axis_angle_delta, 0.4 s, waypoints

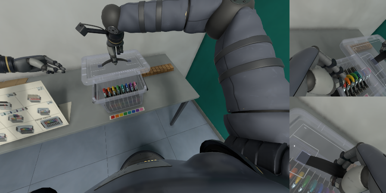R 588 31 329, -5 8 -100, 99 11 -4, 1, tips 15 38 123, 23 57 124, 7 51 124, -10 43 56, -22 42 51. L 564 275 338, -26 -81 -52, -97 20 16, 0, tips 15 -42 124, 23 -50 125, 6 -50 125, -10 -41 60, -21 -40 55. Base. Camera 117 -15 626, 58 -14 -80, -24 -97 0

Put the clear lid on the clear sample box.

right position: 0.4 -0.3 -0.2; rotation: 0.48 0.88 -0.04 0.3; gripper: 0.0; thumb: 0.2 1.5 -0.5; index: -0.1 -0.8 -0.3; middle: -0.1 -0.5 -0.2; ring: 0.0 0.0 0.0; little: 0.1 -0.1 0.1
left position: 0.5 -0.3 -0.1; rotation: 0.37 0.86 -0.34 0.3; gripper: 0.0; thumb: 0.0 -0.4 -0.1; index: 0.0 0.2 0.0; middle: 0.0 0.2 0.0; ring: 0.0 0.0 0.0; little: 0.1 0.0 0.0
base: -0.1 0.0 0.0
